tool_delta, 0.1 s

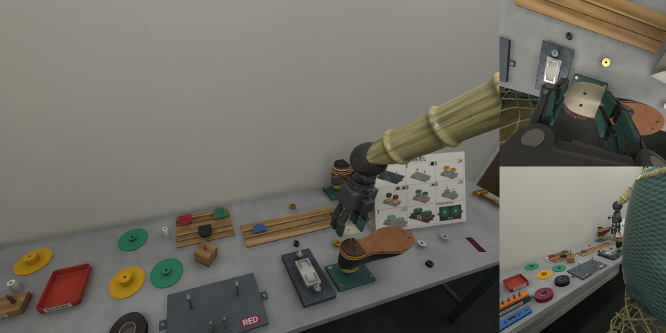R 295 526 486, 0 100 0, 96 0 28, 58. Base. Camera 737, 0 54 84, 100 0 0

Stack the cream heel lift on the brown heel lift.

R494500500500500500492 B500500500
